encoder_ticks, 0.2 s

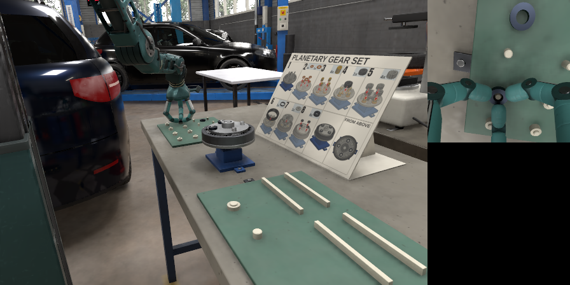R joints -46 28 55 15 -45 157, 425 384 9, 0 0 -100, -47 -88 0, 19, tips 0 -18 137, 16 9 137, -14 8 138. Torso joints 843. Base. Camera -18 -715 318, 45 83 -32, 87 -49 -5
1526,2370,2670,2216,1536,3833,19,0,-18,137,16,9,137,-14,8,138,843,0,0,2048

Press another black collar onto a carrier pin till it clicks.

1528,2357,2727,2207,1494,3845,3,0,-15,134,12,6,134,-9,5,134,843,0,0,2048
